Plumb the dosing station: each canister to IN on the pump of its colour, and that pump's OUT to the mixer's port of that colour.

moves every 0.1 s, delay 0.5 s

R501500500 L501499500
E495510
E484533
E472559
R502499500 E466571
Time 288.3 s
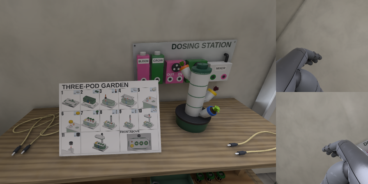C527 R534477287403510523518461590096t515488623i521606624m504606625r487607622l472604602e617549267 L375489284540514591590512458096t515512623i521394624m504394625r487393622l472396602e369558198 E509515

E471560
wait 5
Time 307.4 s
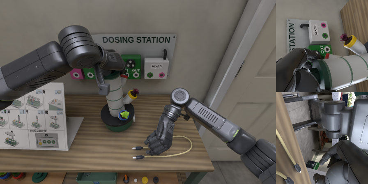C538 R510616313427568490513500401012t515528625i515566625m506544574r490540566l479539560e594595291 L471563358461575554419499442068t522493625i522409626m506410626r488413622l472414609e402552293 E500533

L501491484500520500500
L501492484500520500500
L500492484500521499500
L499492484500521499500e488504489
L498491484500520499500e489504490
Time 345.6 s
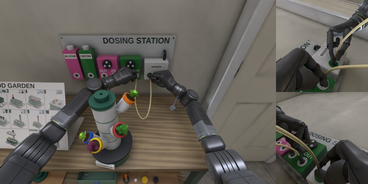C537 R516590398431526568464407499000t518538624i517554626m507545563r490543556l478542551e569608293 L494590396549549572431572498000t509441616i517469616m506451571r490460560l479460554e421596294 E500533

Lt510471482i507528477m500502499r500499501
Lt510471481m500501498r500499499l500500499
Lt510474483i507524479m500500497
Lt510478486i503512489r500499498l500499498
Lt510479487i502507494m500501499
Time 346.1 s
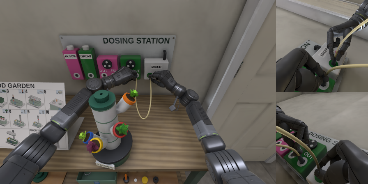C537 R516590398431526568464407499000t517538624i517554626m507545563r490543556l478542551e569608293 L494590396548549573431572498000t509449619i521461621m506453568r490459558l478459552e421596294 E500533

R501500507500501496500 Lt509488495i500501500
R501499508500501489500e512488506 Lt508488493i501502499m500501499r499499499
R501498508500502483500e519484508 Lt506494497i501497503m500500498r499499498l500499498
R501497507500502480500 Lt505500500i500493505m500499498
R500498507500502479500 Lt504503501i500490506r500499498
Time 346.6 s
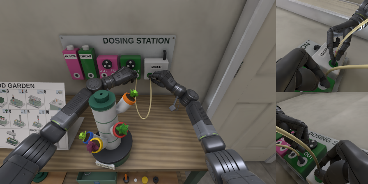C537 R516590398431526568464407499000t518538624i517554626m507545563r490543556l478542551e569608293 L494590396549549572431572498000t509440614i522476611m506451566r490457557l478459551e421596294 E500533

R500498507500501479500 Lt503511505i500485508m500499498r500499498l500499498
R501498507500501483500 Lt502516506i500480509m501501499r500499499l500500499
R502499507500502490500 Lm501504500r500501502l501501502
Lt503505502i501499500m501505501r500502504l501502504
Lt506488494i504516490m500505501r500502505l501502505
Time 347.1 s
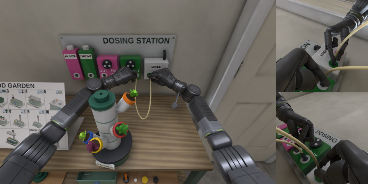C537 R516590398438540568444417498000t518538624i517554626m507545563r490543556l478542551e578602295 L494590396549549572431572498000t511440615i521471616m506449566r489456555l478457549e421596294 E500533

Lt507480490i505522484m500503500r500501502l501501502
Lt509477488i506522483m500501498r500499499l501500500
Lt509478488i506519485r500499498l500499499
R502500505 Lt508490495i502505496m500501500r500500501l500500501
R501500501 L499499500t507512504i498482507m500502504l501501504
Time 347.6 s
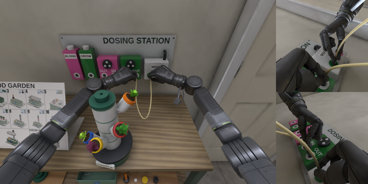C537 R516590398447550568430429498000t519537624i517553626m507545563r490543556l478542551e582597297 L494590396549549572431572498000t509449618i520461621m507453566r490458557l478459551e421596294 E500533

R500499498 Lt504527508i494464511m500503506r500501504l501502506
R498499495 L499497498t503529507i496467510r500501503
R499499495 L497493493t502525506i497470508m500500505l500501504
L494489489t503520505i496472507r500500502l500500502
R501495497t505540475 L493481484t504507502i496473506r500500502l500500502
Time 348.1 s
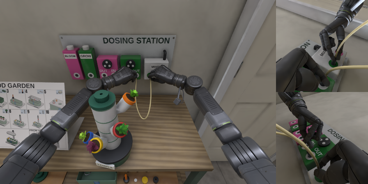C537 R516590398447550568430429498000t519538624i517553626m507545563r490543556l478542551e582597297 L494590396549549572431572498000t509443616i521472614m506454566r490457557l478459552e421596294 E500533

L492480482i497483503r500500502
L490483484t503500501i499500500r500500502
L492487487i500507499
L495492491r500500502
Lr500501501
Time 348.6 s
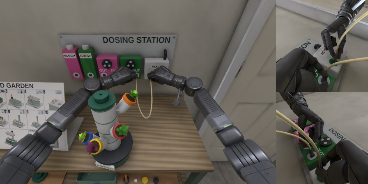C538 R515590396448551569429429499000t517541623i517552625m507545563r490543556l478542551e584599294 L492589393548549572431572497008t511472623i517442624m506456573r490459562l478461559e418595291 E500533

L501499498r500501501
Li500501500
hold
hold
hold
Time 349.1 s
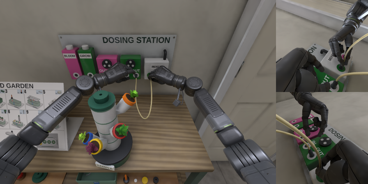C538 R515590396448551569429429499000t517541623i517552625m507545563r490543556l478542551e584599294 L488582387548549573431572498014t515473625i515432626m506456574r490459565l478461560e409592288 E500533

L501497496
hold
hold
L500498498
hold
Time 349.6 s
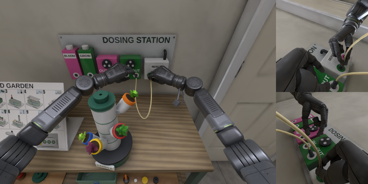C538 R515590396448551569429429499000t517541623i517552625m507545563r490543556l478542551e584599294 L488582387549549572431572498013t515473625i515433626m506456574r490460566l478461560e409592288 E500533

hold
Rt505538477i509460473
Rt502526486i505472484m500500502r500499502l500499501
Rt500503498i501496497m500499507r500499504l501498505
R501494498501500500500t499486501i498517501m500497509r500498508l501497506
